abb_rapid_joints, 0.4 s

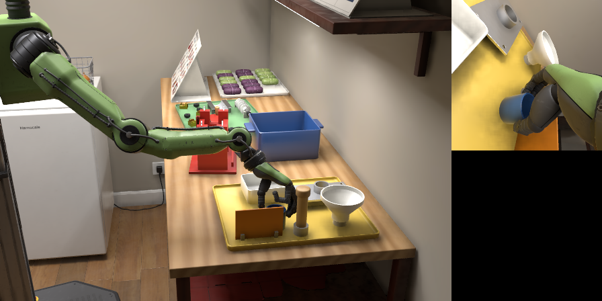R joints 40 34 48 -57 2, 602 -578 54, -17 -37 -91, 91 -42 0, 52, tips 15 10 125, 23 76 126, 7 77 126, -10 40 66. Torso joints 764. Base. Camera 10 -1618 763, 36 84 -40, 92 -39 -1
MoveAbsJ [39.9,33.6,48.5,-57.2,1.6], vmax, fine, tool0;
g_MoveTo 52.0;
Set_thumb [15.0,9.6,124.6];
Set_index [23.4,75.8,125.8];
Set_middle [6.6,77.4,125.6];
Set_ring [-10.0,40.0,66.5];
Set_torso [763.6];
Set_base [0.0,0.0,0.0];

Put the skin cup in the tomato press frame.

MoveAbsJ [39.9,34.1,50.9,-59.8,1.6], vmax, fine, tool0;
g_MoveTo 33.4;
Set_thumb [16.0,30.5,122.4];
Set_index [22.7,67.9,124.3];
Set_middle [6.0,67.1,123.3];
Set_ring [-9.9,40.1,61.8];
